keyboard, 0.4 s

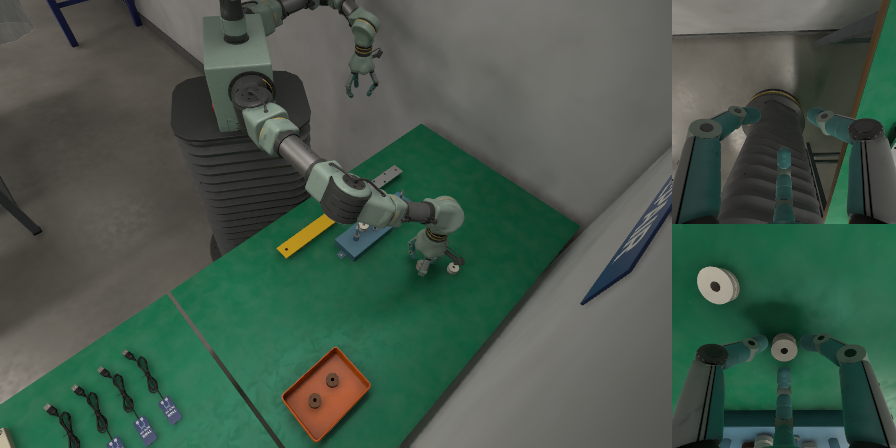R 306 958 558, 0 100 -1, -97 0 -23, 43, tips 0 -30 147, 25 15 147, -26 15 147. L 125 838 1234, 0 100 0, 95 0 -31, 61, tips 0 38 146, 33 -19 146, -33 -19 147. Base. Camera 1787, 4 81 59, 100 -4 0

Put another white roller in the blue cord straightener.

R> f4 x13 thumb 0 1 -1 index -2 -1 -1 middle 1 -1 -1
